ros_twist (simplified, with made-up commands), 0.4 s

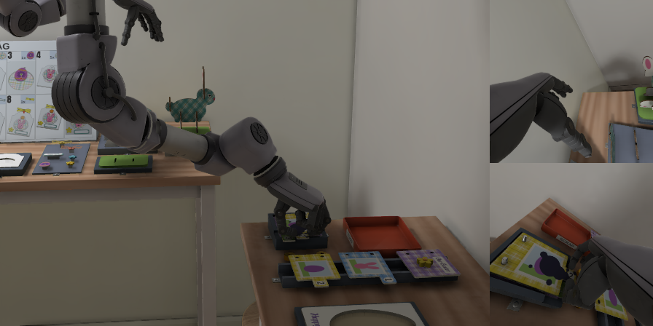R 341 -426 27, 1 -2 -100, 68 -74 2, 9, tips 15 28 108, 22 60 110, 5 44 66, -12 41 59, -27 39 53. L 593 424 282, 0 0 -100, -100 0 0, 96, tips 15 12 123, 26 -105 124, 5 -106 125, -16 -106 122, -40 -102 103. Base. Camera -656 -1325 609, 65 69 -31, 73 -68 0

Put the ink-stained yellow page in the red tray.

right_twist: {linear: {x: 0.000, y: -0.004, z: 0.039}, angular: {x: 0.06, y: 0.06, z: 0.02}}
right_gripper: {position: 0.000}
right_thumb: {thumb_x: 0.000, thumb_y: 0.000, thumb_z: 0.000}
right_index: {index_x: 0.000, index_y: 0.000, index_z: 0.000}
right_middle: {middle_x: 0.000, middle_y: 0.000, middle_z: 0.000}
right_ring: {ring_x: 0.000, ring_y: 0.000, ring_z: 0.000}
right_little: {little_x: 0.000, little_y: 0.000, little_z: 0.000}
left_twist: {linear: {x: 0.000, y: 0.000, z: 0.000}, angular: {x: 0.00, y: 0.00, z: 0.00}}
left_gripper: {position: 0.096}
left_thumb: {thumb_x: 0.000, thumb_y: 0.000, thumb_z: 0.000}
left_index: {index_x: 0.000, index_y: 0.000, index_z: 0.000}
left_middle: {middle_x: 0.000, middle_y: 0.000, middle_z: 0.000}
left_ring: {ring_x: 0.000, ring_y: 0.000, ring_z: 0.000}
left_little: {little_x: 0.000, little_y: 0.000, little_z: 0.000}
cmd_vel: {linear: {x: 0.000, y: 0.000}, angular: {z: 0.000}}
